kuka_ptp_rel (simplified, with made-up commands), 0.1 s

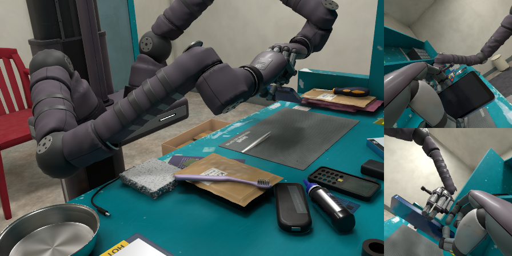R joints 38 101 107 95 -55 54 -47, 616 91 891, -2 78 -63, -3 63 78, 0, tips 17 32 121, 17 52 123, 7 35 79, -8 32 70, -22 32 62. L joints 13 33 4 86 55 81 -119, 566 125 872, 2 -64 -77, -2 77 -64, 71, tips 15 3 140, 23 -83 141, 7 -83 141, -9 -37 58, -24 -36 52. Torso joints 361. Camera 1054 -662 1136, -65 67 -37, 73 68 -7

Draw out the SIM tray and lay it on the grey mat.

R: PTP_REL {A1 0.04, A2 0.08, A3 -0.27, A4 0.20, A5 -0.23, A6 -0.48, A7 0.11}
R: GRIP(0.1)
L: GRIP(56.0)
